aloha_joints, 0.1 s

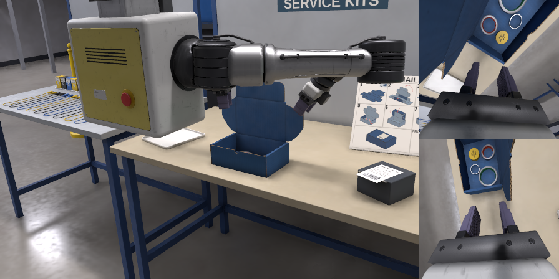R joints 86 53 -98 102 113 -56 -53, 517 -198 1031, -2 57 -82, 100 2 -1, 39. L joints 92 34 -104 107 89 -72 8, 491 108 1017, 1 -8 -100, -91 -41 3, 38. Torso joints 400. Base. Camera -694 -838 1416, 71 62 -33, 64 -77 -7
[1.612, 0.588, -1.822, 1.869, 1.551, -1.261, 0.133, 0.41, 1.502, 0.930, -1.717, 1.775, 1.976, -0.974, -0.922, 0.42, 0.400, 0.000, 0.000, 0.000]

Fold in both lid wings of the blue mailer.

[1.635, 0.686, -1.796, 1.882, 1.603, -1.289, -0.241, 0.41, 1.488, 0.887, -1.694, 1.685, 2.002, -1.002, -0.969, 0.42, 0.400, 0.000, 0.000, 0.000]
